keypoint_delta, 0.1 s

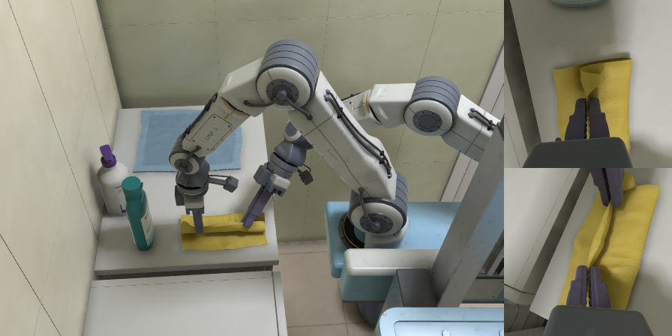R -14 1008 752, -50 73 -46, -32 34 89, 3. L -126 1010 738, 1 100 0, -7 0 100, 3. Camera 1049, 0 74 67, 100 0 0

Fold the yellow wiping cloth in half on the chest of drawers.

R501503499502498496499501504 L500503499499500504500500495
